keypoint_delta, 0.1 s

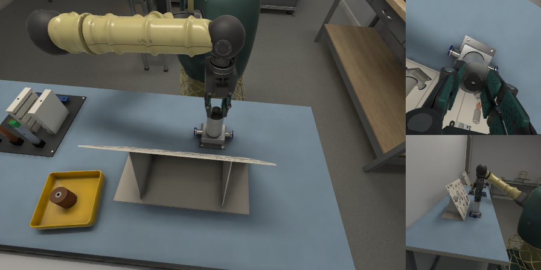R 56 481 427, 0 100 -1, 100 0 5, 37. Base. Camera 1504, 2 83 56, 100 -3 0

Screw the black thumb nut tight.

R500500499503500485496500517 B500500500
